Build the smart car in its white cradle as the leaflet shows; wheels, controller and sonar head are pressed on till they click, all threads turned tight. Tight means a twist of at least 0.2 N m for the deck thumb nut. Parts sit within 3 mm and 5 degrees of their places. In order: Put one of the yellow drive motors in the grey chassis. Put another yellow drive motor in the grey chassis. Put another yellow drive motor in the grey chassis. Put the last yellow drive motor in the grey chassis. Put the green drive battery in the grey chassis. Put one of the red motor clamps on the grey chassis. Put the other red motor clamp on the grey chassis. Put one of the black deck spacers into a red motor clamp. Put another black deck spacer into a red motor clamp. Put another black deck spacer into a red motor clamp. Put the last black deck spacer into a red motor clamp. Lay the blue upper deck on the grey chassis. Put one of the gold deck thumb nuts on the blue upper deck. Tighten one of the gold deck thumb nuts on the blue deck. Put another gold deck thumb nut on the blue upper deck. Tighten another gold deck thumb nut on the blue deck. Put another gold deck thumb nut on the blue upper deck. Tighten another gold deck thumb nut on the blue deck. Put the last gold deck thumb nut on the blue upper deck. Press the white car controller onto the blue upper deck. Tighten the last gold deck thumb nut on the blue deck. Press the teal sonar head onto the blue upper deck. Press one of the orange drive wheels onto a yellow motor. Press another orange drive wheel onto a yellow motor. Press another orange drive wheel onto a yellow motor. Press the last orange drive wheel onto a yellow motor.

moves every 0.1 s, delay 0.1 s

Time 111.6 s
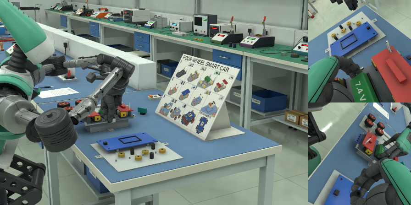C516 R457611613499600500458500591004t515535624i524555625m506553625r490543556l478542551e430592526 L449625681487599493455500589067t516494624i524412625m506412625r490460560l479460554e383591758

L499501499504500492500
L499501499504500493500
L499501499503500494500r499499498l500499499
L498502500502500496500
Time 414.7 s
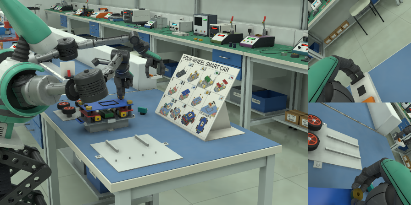C516 R462614698500600504501496600014t513532624i524559625m506563625r490541559l479540553e446576590 L499611794500600502411500454059t514490625i523416625m506416625r490457556l478458551e394573769

R499501500500506500500t509546473i493475488m498476487l500501498 Lt501482498i500508500
R498501500500514500500m495475487r500501498
R498501500500521500500t510546473l500501499
R500501501500524500500e496490498
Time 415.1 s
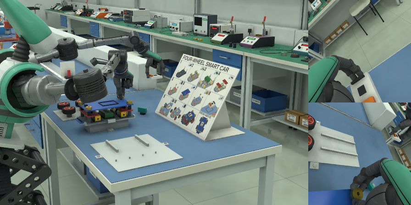C516 R462614698501600504510496599012t511533624i527557625m508563625r490542557l478541551e446576590 L499611794500600502411500454059t515490625i524416626m506416625r490457556l478458551e394573769

R501500501500520500500
R501500500500511500500t515545473m497474486r500501500
hold
R500500500t516546472
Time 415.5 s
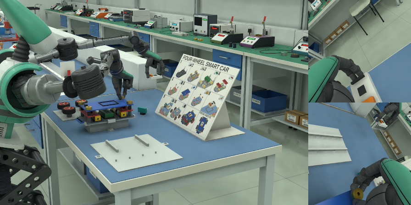C516 R462614698502600504536496593012t510533623i526556625m507563625r490543556l478542551e444573589 L499611794500600502411500454059t515490625i524416626m506416625r490457556l478458551e394573769

hold
R500500500500502500500
R500501501500510500500
R499501501500519500500t515546472i492476488
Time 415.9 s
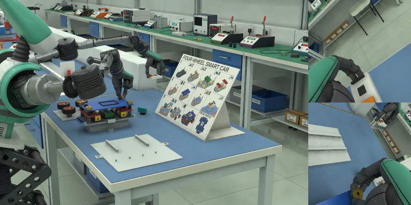C516 R462614698502600504538496593012t512533624i527557625m507563625r490543556l478542551e444573589 L499611794500600502411500454059t515490625i524416626m506416625r490457556l478458551e394573770

R499501501500524500500
R500501501500524500500
R500501500500516500500
R500501500
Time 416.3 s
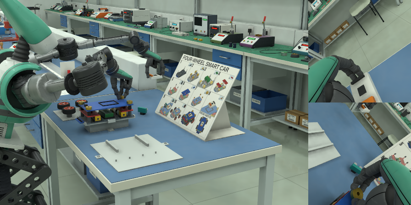C516 R462614699503600503564496577012t512533624i526557625m507563625r490543556l478542551e445571591 L499611794500600502411501454059t515490625i524416626m506416625r490457556l478458551e394573770

hold
Rt516546471i493474487
hold
R500501500499505500500
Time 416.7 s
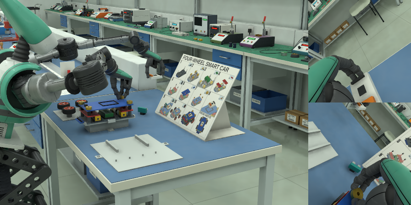C516 R462614699503600503566495575013t513533624i525558626m507563625r490543556l478542551e446570592 L499611794500600502411500454059t515490625i524416626m506416625r490457556l478458551e394573770

R500501500499515500500
R500501501500523500500e504487516
R500501501500526500500
R500501500500520500500
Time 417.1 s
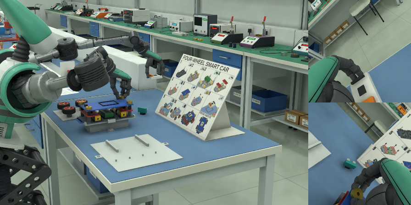C516 R462614699504600503580495560013t513532624i524559626m506563625r490543556l478542551e447568595 L499611794500600502411500454059t515490625i524416626m506416625r490457556l478458551e394573770

R500501500499511500500
Lt502481498
hold
hold
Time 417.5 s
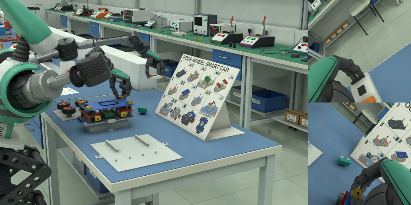C516 R462614699505600502587495549013t515532624i524559626m506562625r490543556l478542551e448565600 L499611794500600502411500454059t515490625i524416626m506416625r490457556l478458551e394573770

hold
R499501501500515500500
R499501501500527500500e504485528
R500501501500523500500
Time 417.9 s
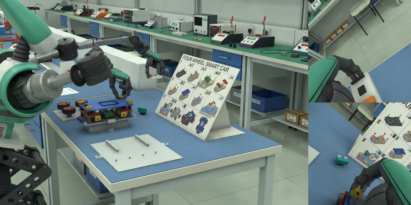C516 R462614699505600501592495538013t514533624i524559626m506562625r490543556l478542551e448564601 L499611794500600502411501454059t515490625i524416626m506416625r490457556l478458551e394573770

R500501500499511500500
hold
R500501500
hold
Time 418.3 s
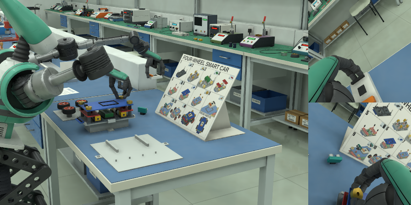C516 R462614699505600500597495524013t515532624i524559626m506562625r490543556l478542551e449561607 L499611794500600502411500454059t515490625i524416626m506416625r490457556l478458551e394573770

R500501500500508500500
R500501500500522500500t514546471i494471485m499476486
R500501501500525500500
R500501501499516500500
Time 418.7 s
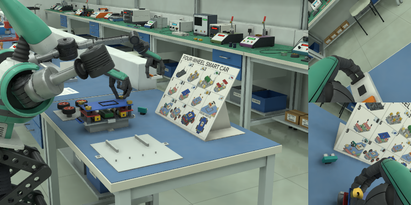C516 R462614699506600500599494512013t515533624i525559626m505562625r490543556l478542551e449560611 L499611794500600502411501454059t515490625i524416626m506416625r490457556l478458551e394573770

hold
hold
hold
R500501500500513501500e499494513
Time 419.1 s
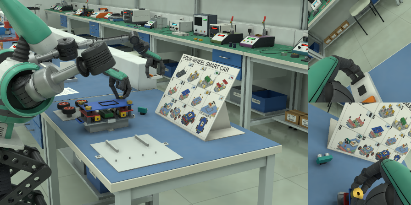C516 R462614699506600499600494499012t514533624i525559626m504562625r490543556l478542551e450559615 L499611794500600502411501454059t515490625i524416626m506416625r490457556l478458551e394573770

R500501500500523501500
R500501501500519500500
Lt500482498
hold
